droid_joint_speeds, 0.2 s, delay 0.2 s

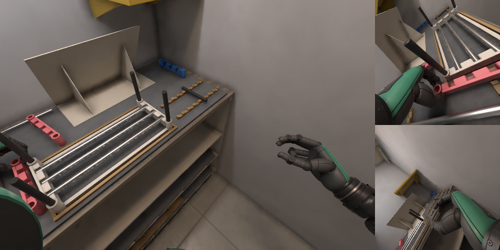R joints 6 77 -41 118 -139 -27 -74, 411 -149 144, 8 100 0, 100 -8 0, 27, tips 15 26 124, 24 68 126, 6 68 126, -10 40 66, -21 40 59. L joints -33 39 63 95 83 -83 -57, 239 604 52, 0 0 -100, -95 32 0, 19, tips 15 -30 125, 24 -64 126, 6 -63 126, -9 -40 61, -21 -40 55. Torso joints 305. Base. Head 14 43. Camera 108 21 501, 66 18 -73, 25 -97 -2

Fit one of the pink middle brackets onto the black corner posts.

[0.01, -0.01, -0.01, -0.01, -0.01, 0.00, 0.01, 0.71, 0.000, 0.000, 0.000, 0.000, 0.000, 0.000, 0.000, 0.000, 0.000, 0.000, 0.000, 0.000, 0.000, 0.000, 0.000, 0.03, 0.17, -0.06, -0.22, 0.06, 0.05, -0.06, 0.96, 0.000, 0.000, 0.000, 0.000, 0.000, 0.000, 0.000, 0.000, 0.000, -0.004, -0.004, -0.008, -0.002, -0.004, -0.007, 0.003, 0.000, 0.000, 0.00, 0.00, 0.00]
